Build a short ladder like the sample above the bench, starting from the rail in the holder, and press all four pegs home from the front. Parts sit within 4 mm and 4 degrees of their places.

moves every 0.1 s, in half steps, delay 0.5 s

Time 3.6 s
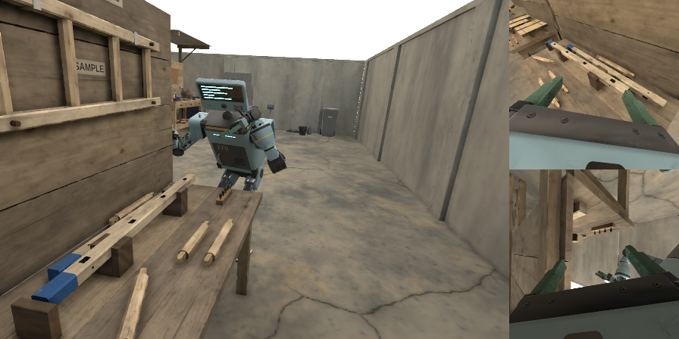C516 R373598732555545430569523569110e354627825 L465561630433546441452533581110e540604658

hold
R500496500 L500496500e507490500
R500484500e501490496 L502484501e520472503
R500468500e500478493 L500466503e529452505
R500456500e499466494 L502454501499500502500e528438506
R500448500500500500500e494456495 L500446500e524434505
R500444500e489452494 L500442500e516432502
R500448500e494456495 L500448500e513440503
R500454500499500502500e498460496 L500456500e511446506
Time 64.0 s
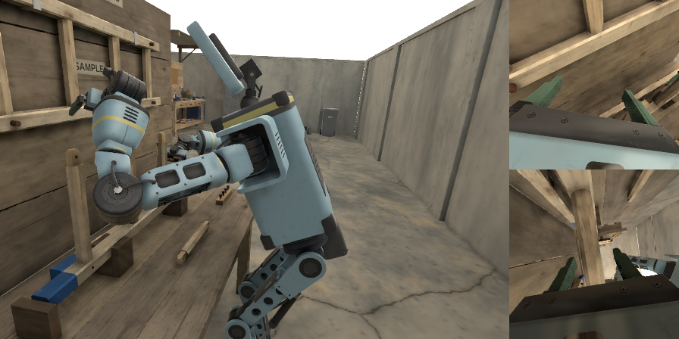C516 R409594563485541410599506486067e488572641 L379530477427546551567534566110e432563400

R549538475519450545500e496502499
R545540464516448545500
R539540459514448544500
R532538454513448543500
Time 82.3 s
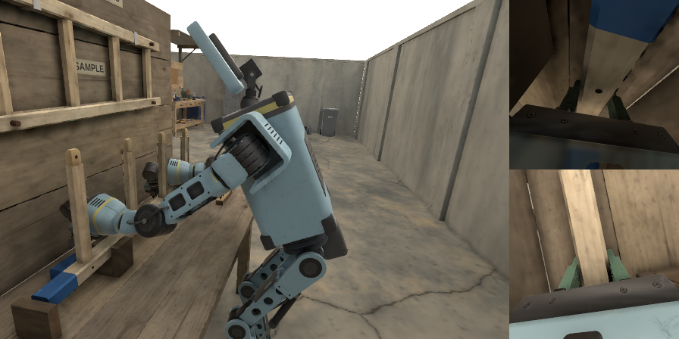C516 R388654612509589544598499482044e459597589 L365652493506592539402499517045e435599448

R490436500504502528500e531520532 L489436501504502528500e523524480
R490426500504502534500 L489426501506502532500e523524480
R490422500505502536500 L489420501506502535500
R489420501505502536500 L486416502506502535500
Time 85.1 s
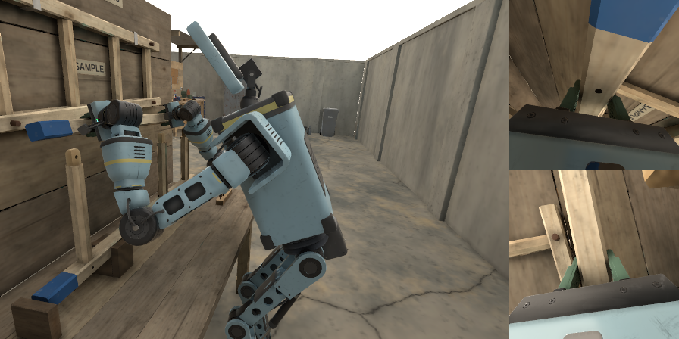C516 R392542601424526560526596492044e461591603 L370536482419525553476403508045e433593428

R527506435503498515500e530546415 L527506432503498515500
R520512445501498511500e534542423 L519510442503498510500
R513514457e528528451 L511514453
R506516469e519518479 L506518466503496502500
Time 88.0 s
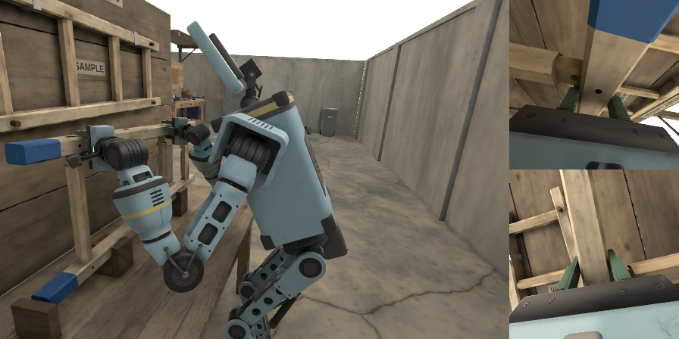C516 R405550567420503560501600496048e472612569 L384543448417502555500400505045e463611410

R502508504 L500508497
R500508503 L500508497
R502510501 L501510498
R500510500 L501510498
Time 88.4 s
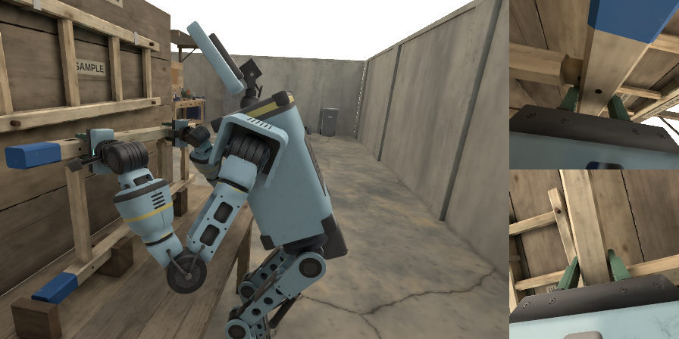C516 R405552568420503560501600496048e474614570 L384545448416502555500400505045e465613411

R500510500 L501508498
R500510500 L501508498
R502510501 L501508498
R502508501 L501508498
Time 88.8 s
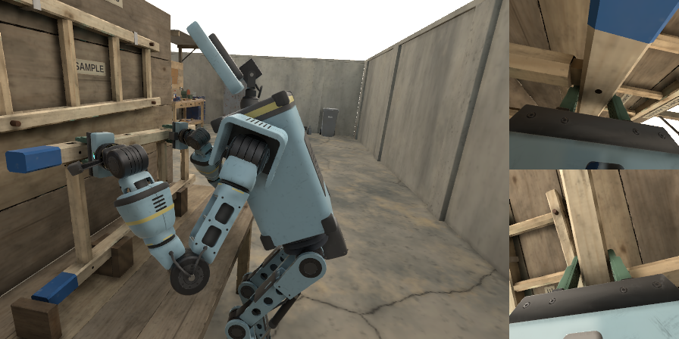C516 R405554569420503560501600496048e475615572 L384547448416502555500400505045e467614411

R501510498 L500506500
L500504500
R498504499
hold
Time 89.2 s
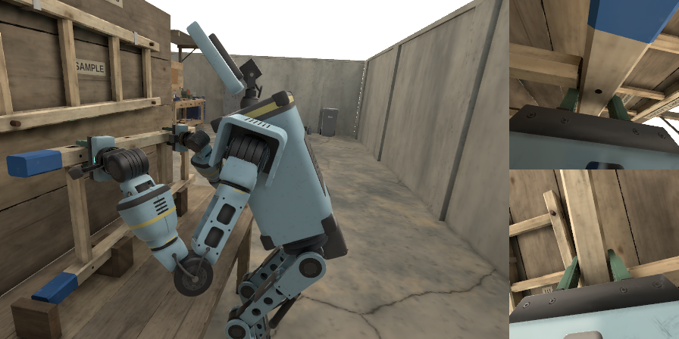C516 R405557569420503560501600496047e477616573 L384550448416502555500400505045e469615412

hold
R498500499500500500500 L498500499500500500500
hold
hold
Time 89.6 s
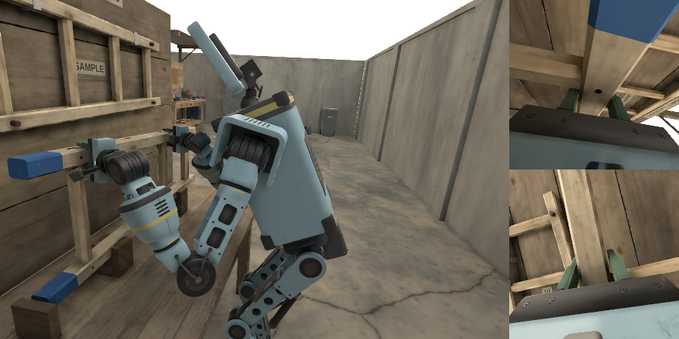C516 R405558569420503560501600497048e479617573 L384550448416501555501400504045e470616413

hold
R500500500
hold
hold
hold
hold
R500500500500500500527 L500500500500500500530
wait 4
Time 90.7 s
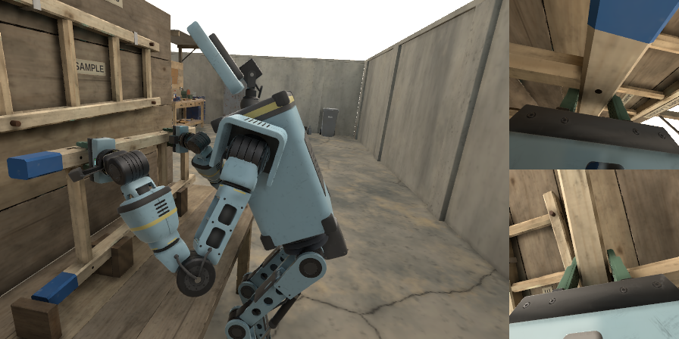C516 R405558569420503560501600496047e478617573 L384550448416501555501400504045e470616413

hold
hold
hold
B496500500
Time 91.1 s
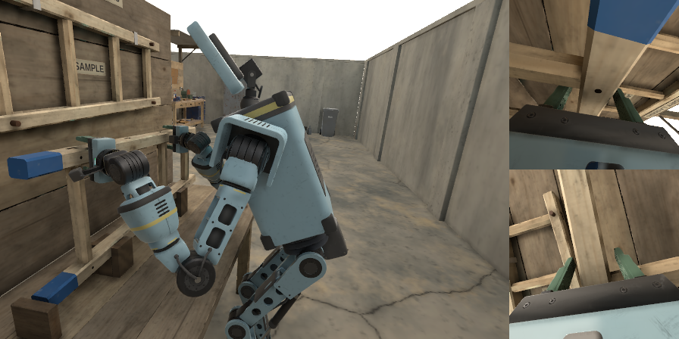C516 R405558569420503560501600496071e479617573 L384550448416501555501400504074e470616413

B483500500
B468500500
B459500501
B462500501
B476500500
B491499499
B500496499
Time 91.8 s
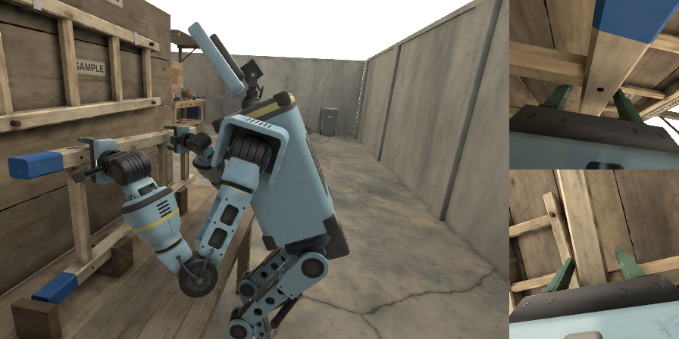C516 R408559568420503560501600496074e481617573 L387551447416502555501400505075e473616412

B501493498
B499488496
R504498501 B497484495
B495480494
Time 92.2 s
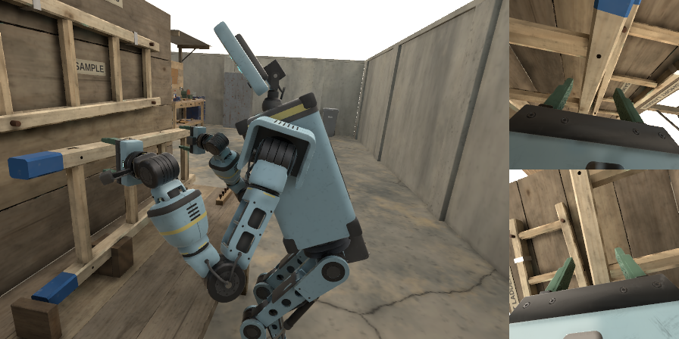C516 R424557565420502560500600497074e496617570 L403550444416501555502400504075e488616409

L499500502 B494477492
B494473491
B494470490
B493468489
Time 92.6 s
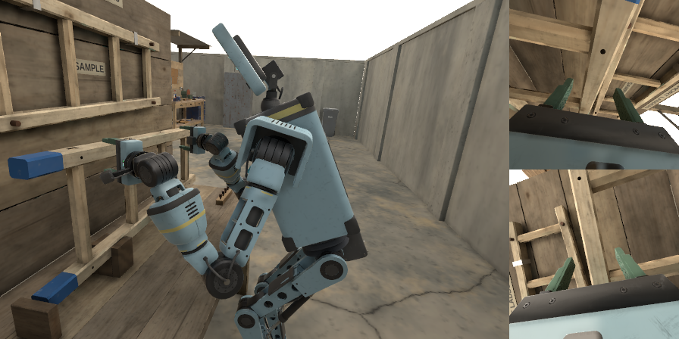C516 R424558570421503561501600497074e497617573 L402551449417501556501400504075e488616412

B492466488
B492465488
B491463488
B491462488
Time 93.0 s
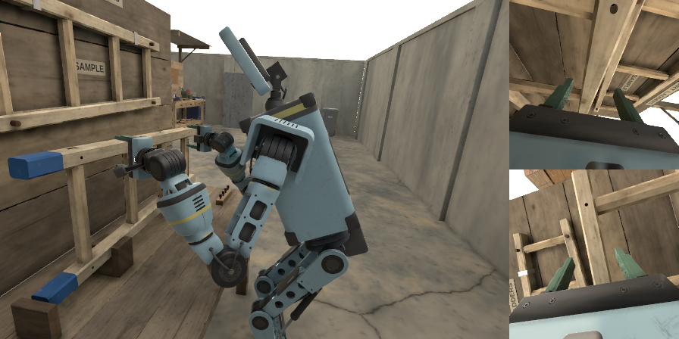C516 R430558582422503563500600497074e502617583 L405551462418501558501400504075e490616423

B491461487
B492462487
B492462487
B492463488
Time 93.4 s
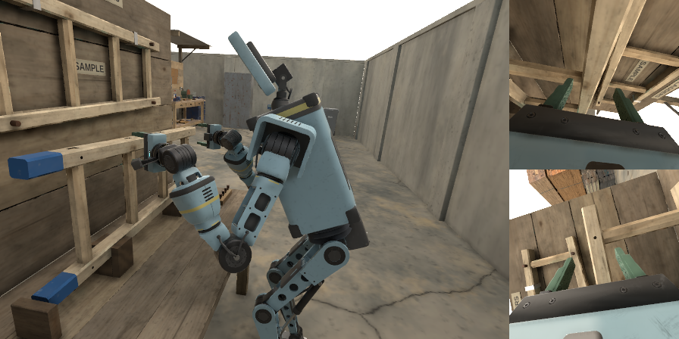C516 R439558600424503565500600496074e511617598 L410550481420501560502400504075e493616438

B492464488
B492466489
B493468489
B494471490
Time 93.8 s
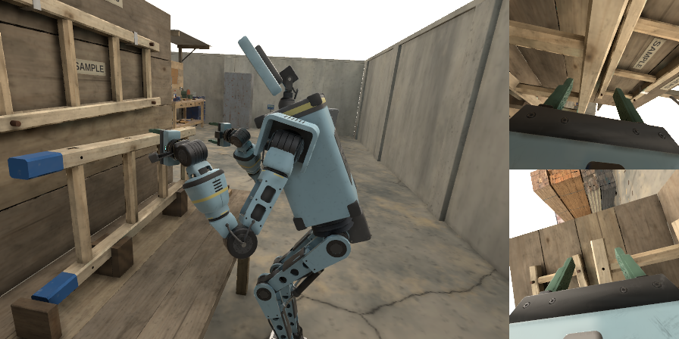C516 R449558620427503568500600496074e521617615 L416550502423501563502400504075e497616456

B494474491
B495478493
B496481494
B497485495
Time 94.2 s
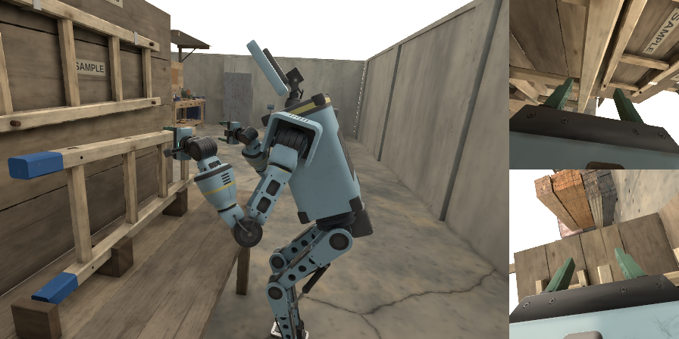C516 R460558638429503571500600496074e532617630 L422550521425501566502400504075e502616472

B497489496
B498493498
hold
hold
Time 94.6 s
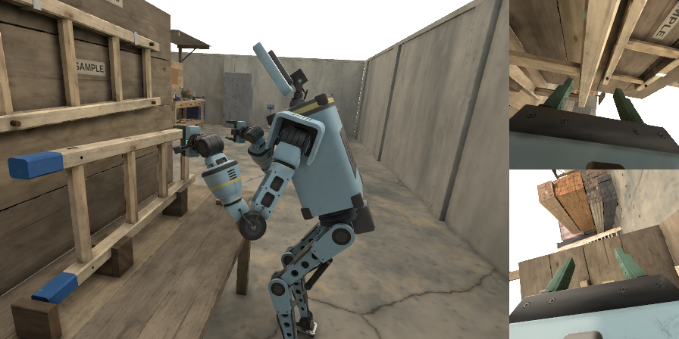C516 R467558650431503572500600496074e540617641 L427550534427501568502400504075e505616484

hold
L501508506504506498463
L503516515506514495500
L504534528514522488500
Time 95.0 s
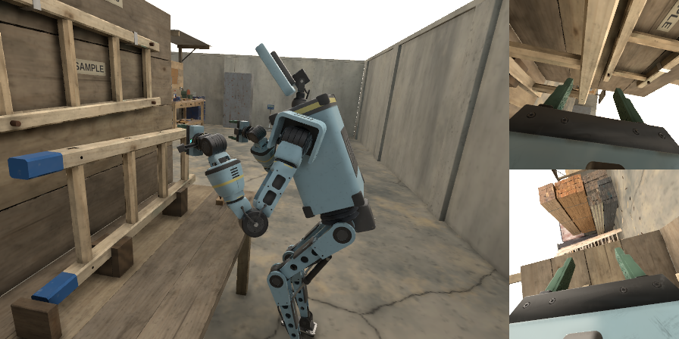C516 R471558654432503573500600496074e543617646 L429550539427501569502400504075e507616489

L507550540523530480500
L515570557529530469500
L522578567531524463500
L527586573527510458500
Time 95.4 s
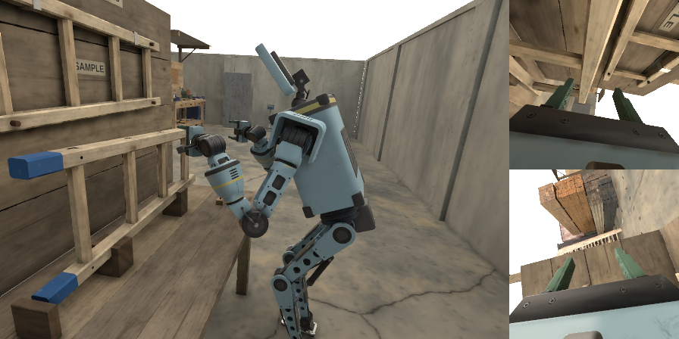C516 R470558654432503573500600496074e543617646 L429552540429501571501400502065e508616489

L528590575518496453500
L527586576505482451500e561526575
L524580574495476451500e548518585
L523576575485476448500
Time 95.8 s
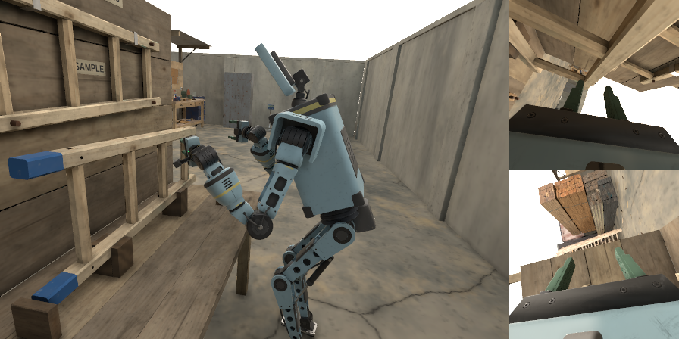C516 R470558654432503573500600496074e543617646 L431563550445499583483402487038e513620494

L521576574474478445500
L522574573469480441500
L526570571468484440500e453484565
L532564570471488443500e422482503
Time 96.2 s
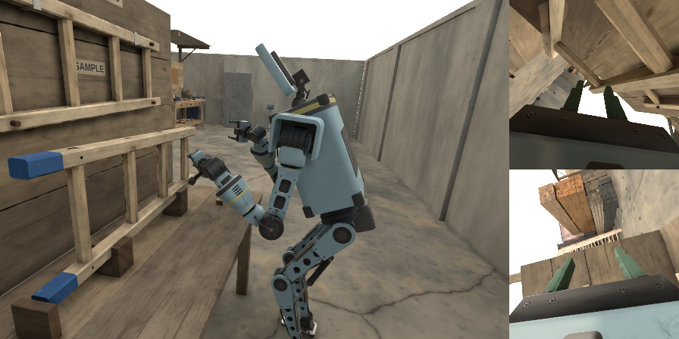C516 R470558654432503573500600496074e543617646 L437582566442509581452416475038e526627507

L533562563475490448500e410478476
L537568564477490447500e428476498
L544574574481490445500e454478533
L551580585486488449500e478482546
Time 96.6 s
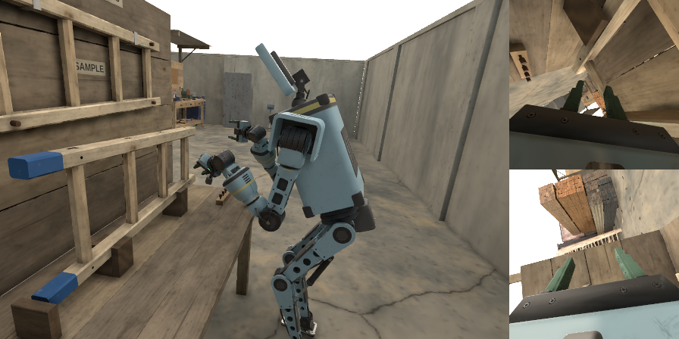C516 R470558654432503573500600496074e543617646 L442598582442547566425437479038e528627526

L553584586490486457500e492488544
L549576580493484467500e498490536
L543568568492484474500e498492529
L532548550493486482500e499492522
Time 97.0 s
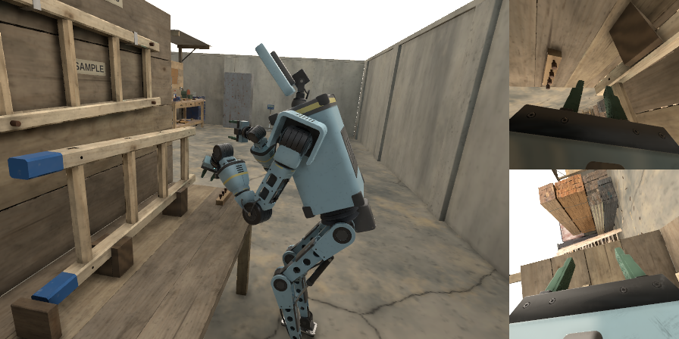C516 R470558654432503573500600496074e543617646 L449612597462578550407467481038e512623527

L523534533496490489500e499496514
L514516518499496494500e499498504
hold
hold
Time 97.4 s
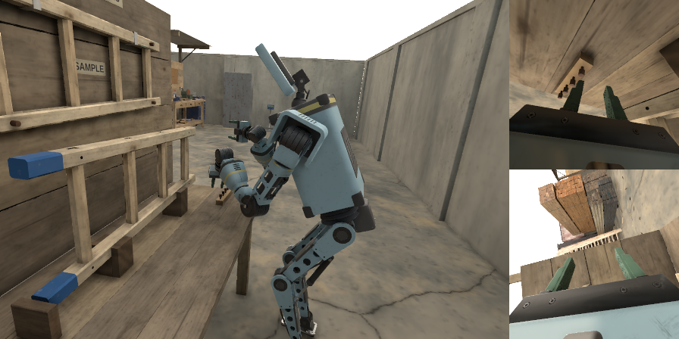C516 R470558654432503573500600496074e543617646 L459627612481589541404491474038e509620536

hold
hold
L497508500
L496518502500498500500
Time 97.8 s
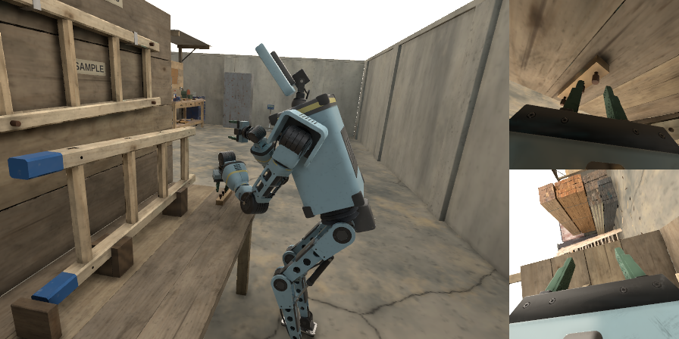C516 R470558654432503573500600496074e543617646 L465635620486592537406499467038e509619540

L496530505498498499500
L496534509
L496530509e495498496
L497522508
L498510503
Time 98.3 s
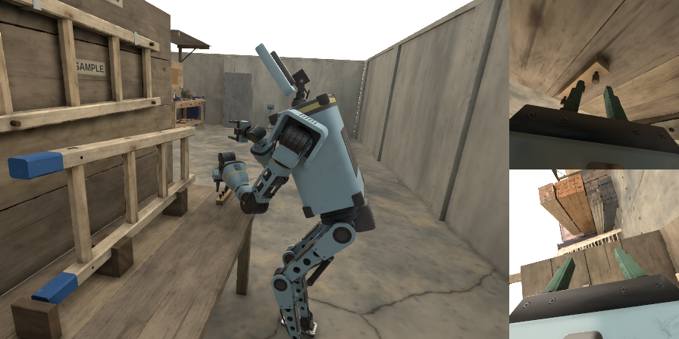C516 R470558654432503573500600496074e543617646 L464636620486592537406500467038e509618540

hold
hold
hold
hold
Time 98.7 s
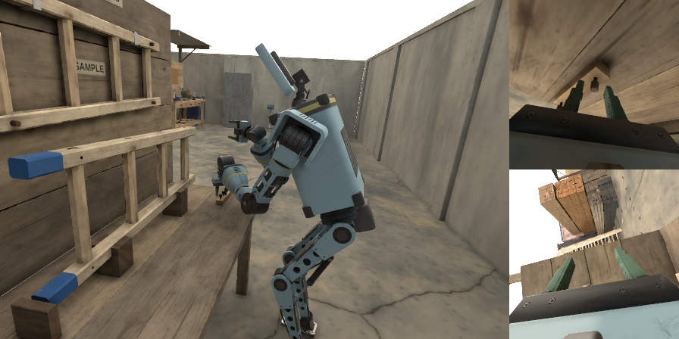C516 R470558654432503573500600496074e543617646 L463642622487592536406500466038e509619540

hold
L502500501
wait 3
R500500500500500500463 L500500500499500502462
hold
L500500500500500500500
hold
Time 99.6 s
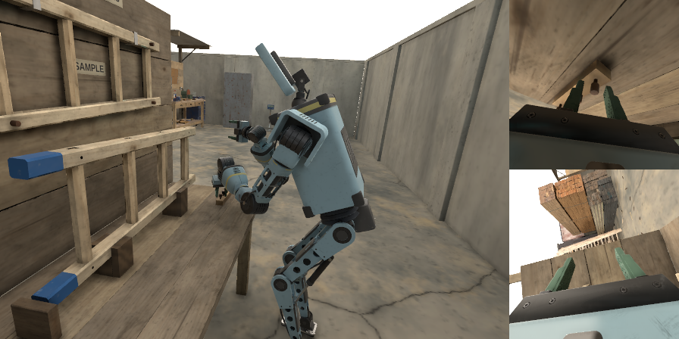C516 R470558654432503573500600496074e544617646 L463643623487592536406500466038e509619540

hold
hold
hold
hold
R500502500 L500496500
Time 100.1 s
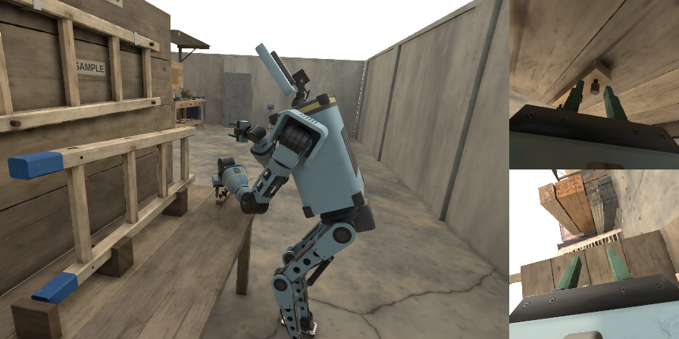C516 R470558654432503573500600496042e544617646 L463643623486592536406499466038e509619540

R500504500501498498500 L500490500
R499508502502496494500 L499476502
R497512500504494491500 L499462502
R497518500505492486500 L498452499
R497524500508490483500 L498446493500502500500
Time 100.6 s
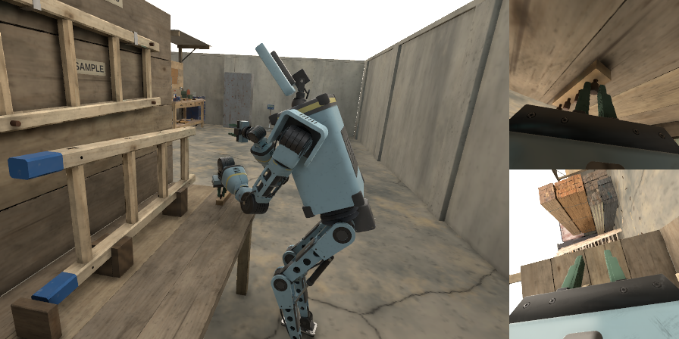C516 R470558654432503573500600496037e544617646 L463643623486592536406499466015e509619540

R496528502509488482500 L491452478500506503500
R496534502510484477500 L482466458504512505500
R494538501512482474500e520504533 L473486434506520509500
R496542499513480473500e521502539 L468504410505528514500
